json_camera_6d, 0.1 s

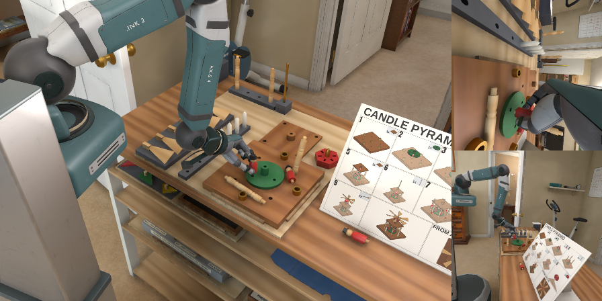R 71 45 1159, 66 68 31, 25 -58 77, 8, tips 15 32 124, 15 64 125, 6 45 62. Base. Camera 843, -1 -78 -63
{"arm": {"position": [0.071, 0.045, 1.159], "rotation": [-0.709, 0.435, 0.555, 0.247, -0.584, 0.773], "gripper": 0.008, "thumb": [0.015, 0.032, 0.124], "index": [0.015, 0.064, 0.125], "middle": [0.006, 0.045, 0.062]}, "base": [0.000, 0.000, 0.000]}

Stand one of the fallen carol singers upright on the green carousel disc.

{"arm": {"position": [0.071, 0.049, 1.162], "rotation": [-0.710, 0.432, 0.556, 0.248, -0.586, 0.772], "gripper": 0.000, "thumb": [0.015, 0.040, 0.122], "index": [0.016, 0.054, 0.122], "middle": [0.006, 0.045, 0.062]}, "base": [0.000, 0.000, 0.000]}
